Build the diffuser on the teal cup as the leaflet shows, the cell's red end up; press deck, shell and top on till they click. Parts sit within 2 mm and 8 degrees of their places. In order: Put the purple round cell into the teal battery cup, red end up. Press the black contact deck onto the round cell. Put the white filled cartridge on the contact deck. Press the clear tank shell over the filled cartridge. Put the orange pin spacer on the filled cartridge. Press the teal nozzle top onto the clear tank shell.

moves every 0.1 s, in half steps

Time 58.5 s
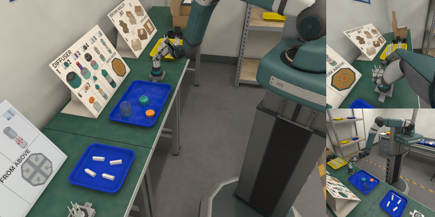C541 R484656535420557518523501597018t515524625i515570625m506544564e544549464

R491514537500502500500
R499512519
hold
hold
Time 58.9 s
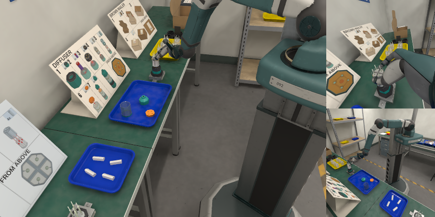C541 R483658538420557519523501597018t515524625i515570625m506544564e544553465

Rt503511498m500501499
hold
hold
hold
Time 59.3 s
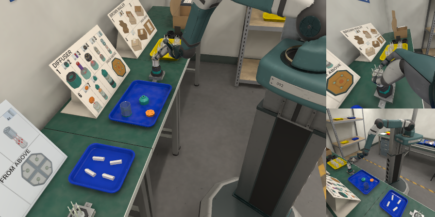C541 R484658538420557519523500597019t517524625i515570625m506545563e544553465

Rt500511498
hold
hold
R501504503503498497500
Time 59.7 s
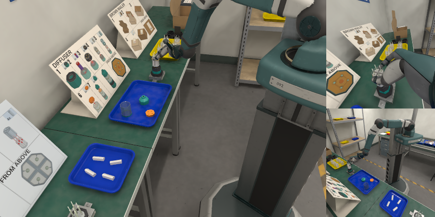C541 R484658538420557519523500597018t516524625i515570625m506545563e544553465

R501506503504498495500
R501508503
R500506500
R501504498
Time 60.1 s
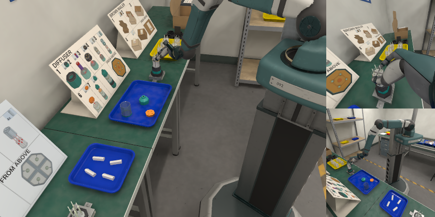C541 R484660539421558519522498597018t516524625i515570625m506545563e545555465

R500504500
R500506500
R500506500
hold
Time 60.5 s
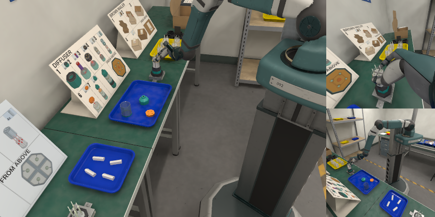C541 R484661539421558519522498597018t516524625i515570625m506545563e544556465

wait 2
Rt500505499i501495499
Rt501500500i500499500
Rt500498500i500502500
Rt500496500i500504500
Rt499494500i500505500m500499503
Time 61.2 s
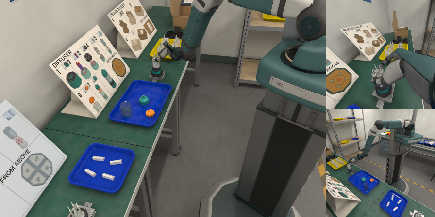C541 R484661539421558519522498597022t516522625i515572625m506545563e544556465

Rm500499506
Rt499498500i500501500
Rm500500506
R505488498t500494500i500506500m500500505
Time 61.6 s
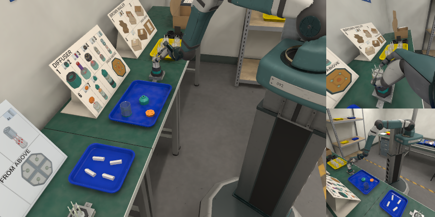C541 R484661539421558519522498597027t515518625i515575625m506544569e544556465

R515470495500502500500m500499505
R525454493499504502500
R530444491497506503500
R525454493
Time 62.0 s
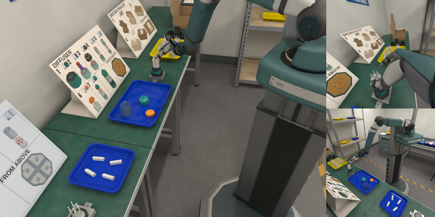C541 R488652537421557521525500597035t516512625i515581625m506543574e546546465

R512476496
hold
hold
B500500501
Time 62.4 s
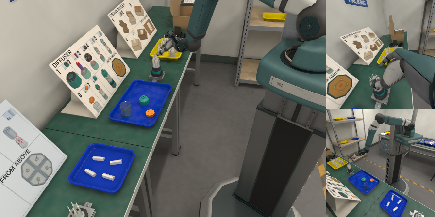C541 R490649537421557521526500597035t516512625i515581625m506543574e547543465

B501500510
B502500527
R496500498 B502500545
B503500556
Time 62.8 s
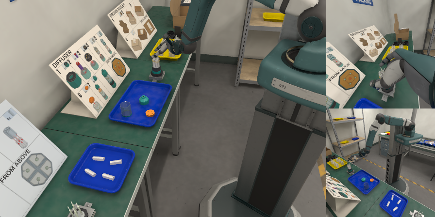C541 R480649528420557515519500598035t516512625i515581625m506543574e543543460

B503500561
R501500498 B503500558
B502500548
B501500532
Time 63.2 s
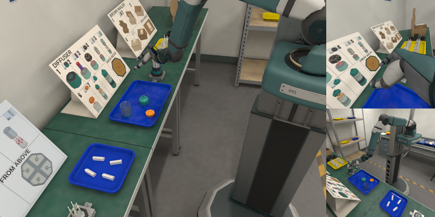C541 R461649505418557501502500600035t516512625i515581625m506543574e533543448

R501498503 B500500514
R503498503
hold
R500500500
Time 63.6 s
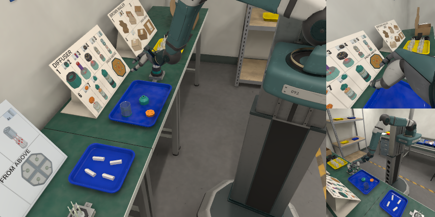C541 R459649502418557500500500600035t516512625i515581625m506543574e533543447

hold
hold
R500502496
R498508478500498500500
R498516454500494500500
